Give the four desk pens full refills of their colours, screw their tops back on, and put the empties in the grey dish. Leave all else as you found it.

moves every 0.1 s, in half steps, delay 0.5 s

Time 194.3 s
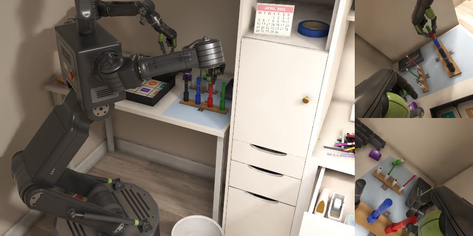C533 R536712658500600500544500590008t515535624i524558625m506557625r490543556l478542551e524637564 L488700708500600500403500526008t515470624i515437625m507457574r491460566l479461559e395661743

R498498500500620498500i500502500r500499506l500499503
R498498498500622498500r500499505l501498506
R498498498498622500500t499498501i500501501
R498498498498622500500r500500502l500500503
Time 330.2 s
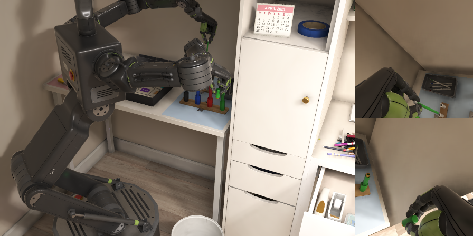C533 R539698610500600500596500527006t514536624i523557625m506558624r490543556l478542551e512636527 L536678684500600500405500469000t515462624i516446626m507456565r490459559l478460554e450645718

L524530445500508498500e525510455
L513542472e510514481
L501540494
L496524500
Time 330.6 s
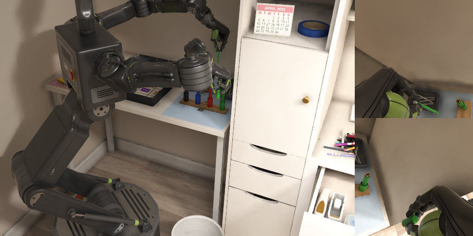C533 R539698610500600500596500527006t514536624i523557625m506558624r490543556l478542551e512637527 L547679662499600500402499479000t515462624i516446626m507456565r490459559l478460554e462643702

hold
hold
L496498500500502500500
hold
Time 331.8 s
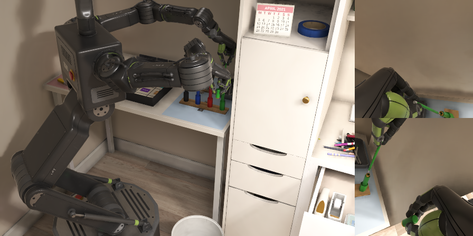C533 R539698610500600500596500527006t514536624i523557625m506558624r490543556l478542551e512636527 L552689654500600500401500483000t515462624i516446626m507456565r490459559l478460554e466648695

L496498502
L496500502
L496506502
L496512500
hold
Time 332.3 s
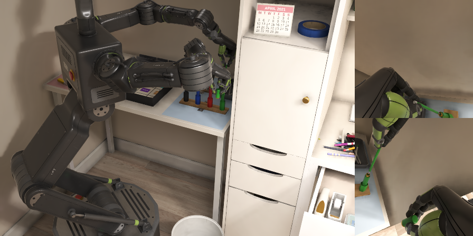C533 R539698610500600500596500527006t515536624i523557625m506558624r490543556l478542551e512636527 L552690654500600500401500483000t515462624i516446626m507456565r490459559l478460554e466648695

L498502500
hold
hold
L496502500
L496508500
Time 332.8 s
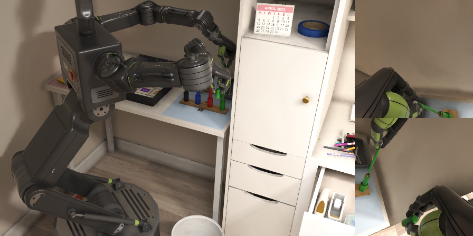C533 R539698610500600500596500527006t515536624i523557625m506558624r490543556l478542551e512636527 L552692654500600500401500483000t515462624i516446626m507456565r490459559l478460554e466649696

L496518500
L494528501
L492544499
L490560497
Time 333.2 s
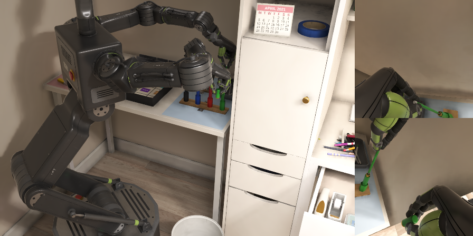C533 R539698610500600500596500527006t515536624i523557625m506558624r490543556l478542551e512636527 L552692654500600500401500483000t515462624i516446626m507456565r490459559l478460554e466649696

L490570497e502534502
L492570499e498530502
L494552499t502494499i501507498r500499499l500499499
L494534501
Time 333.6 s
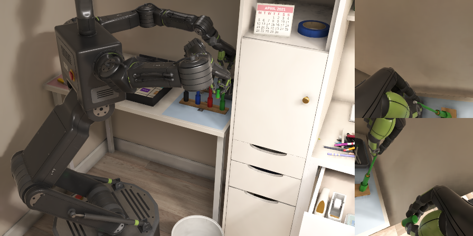C533 R539698610500600500596500527006t515536624i523557625m506558624r490543556l478542551e512636527 L551699654500600500401500483000t515462624i516446626m507456565r490459559l478460554e466653697

L496512502
hold
L498496500
hold
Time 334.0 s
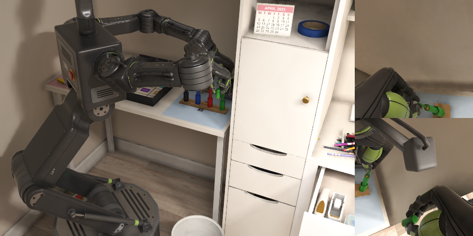C533 R539698610500600500596500527006t515536624i523557625m506558624r490543556l478542551e512636527 L550714653500600500401500484000t515463624i516446626m507456565r490458558l478459553e466660697

hold
hold
L498496500t501496499i501503499
L498490500t500499500i500501500
L498468500t500502500i500498500
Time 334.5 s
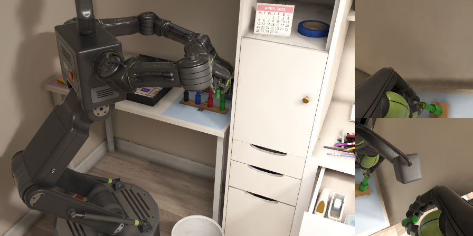C533 R539698610500600500596500527006t515536624i523557625m506558624r490543556l478542551e512636527 L550716653500600500401500484000t515463625i516447626m507456565r490458558l478459553e465661697

L494450505t500504500i499496500
L483444524t500509500i499490499m500500502r500500502l500500501
L469448546t500507499i499491499m500499504l500500503
L451464568t500502500i499495500m500500504r500503504l501502505e457478569
R498498504500498500500 L436482579t500499500m500499504r500502504
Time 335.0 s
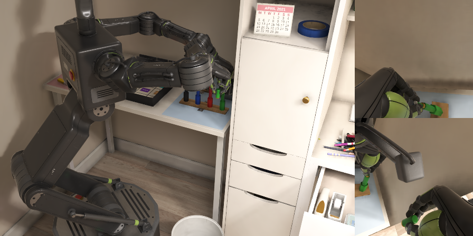C533 R539698610500600500596500527006t515536624i523557625m506558624r490543556l478542551e512636527 L550713653500600500401500484000t515464625i516445626m507456565r490458558l478459553e466660697

R502496522500490500500 L417490572m500500502r500502503l500500502
R507496544500478500500 L403492553m499500502r500500502l500500502
R516498571500464498500 L393492536m499500502r500500502
R522498592500452498500 L390492526e430488558
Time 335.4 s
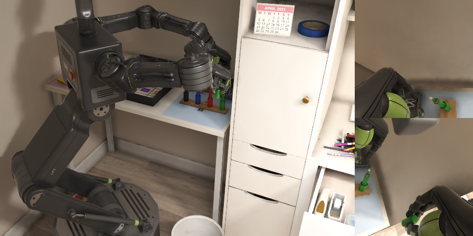C533 R539698610500600500596500527006t515536624i523557625m506558624r490543556l478542551e512636527 L544703662500600500401500484010t515471624i515436625m507456569r490459561l478459556e460654707

R524496604500444500500 L391492518m500500502r500499502
R524496608502444500500 L397494513
R526504604502446500500 L418496509
R523512596502450500500 L444496506m500501501
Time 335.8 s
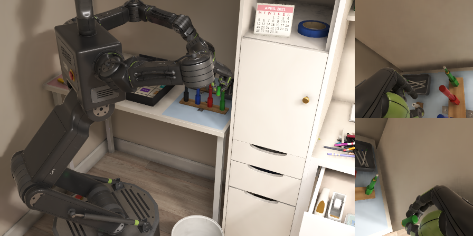C533 R541698619500600500591500542006t515536624i523557625m506558624r490543556l478542551e515635533 L524701674500600500401500483009t515470625i515436626m506456571r490460564l478460559e445654724

R515522567502464500500 L474498501
R508526535502480498500 L492498499
R504518514502490498500
hold
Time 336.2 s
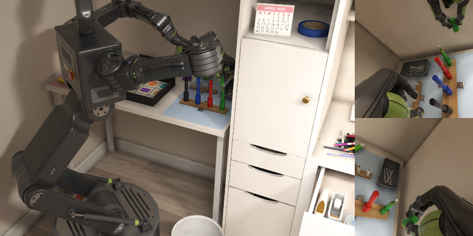C533 R547698641500600499567501574006t515536624i523557625m506558624r490543556l478542551e521635548 L504700677500600500401500483009t515470625i515436626m506456573r490460566l478460559e431653733

hold
hold
hold
hold
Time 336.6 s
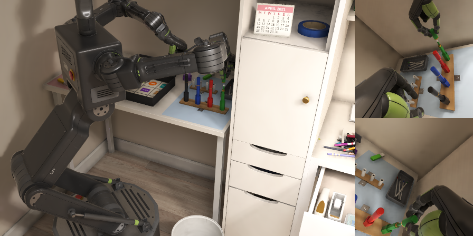C533 R550703651500600500552500586006t515536624i523557625m506558624r490543556l478542551e524638557 L500700677500600500401500483008t515470625i515436626m506457574r490460566l478460559e429653734

hold
L500500498
hold
hold
hold
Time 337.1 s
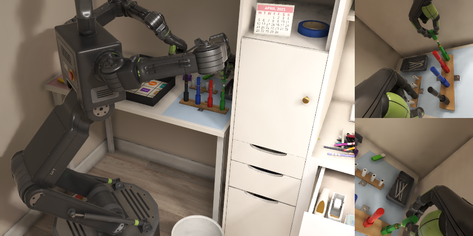C533 R550703651500600500551500586006t515536624i523557625m506558624r490543556l478542551e524639557 L501700677500600500401500483008t515470625i515436626m506457574r490460566l478460559e429653734

R500502498
R500510498e500500504
R500518498
R498522500
R496526500
R496528500500502500500
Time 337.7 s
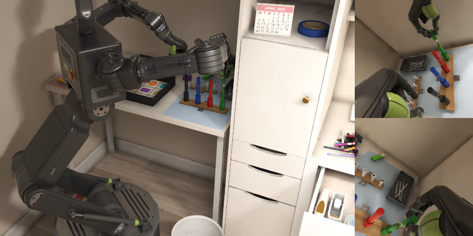C533 R550703651500600500551500586006t515536624i523557625m506558624r490543556l478542551e524639557 L501700677500600500401500483008t515470625i515436626m506457574r490460566l478460559e430653734

R496524500500508500500
R496518500500520500500
R498508500500546500500
R498502500500572500500e504500536
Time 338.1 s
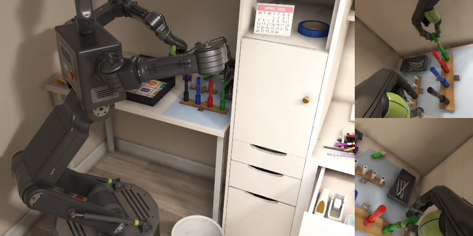C533 R550708651500600500552500586006t515536624i523557625m506558624r490543556l478542551e524640557 L501700677500600500401500484008t515470625i515436626m506457574r490460566l478460559e430653734

R496498500500588500500
R498498502500604500500
R498500502498616500500
R498498500498620500500
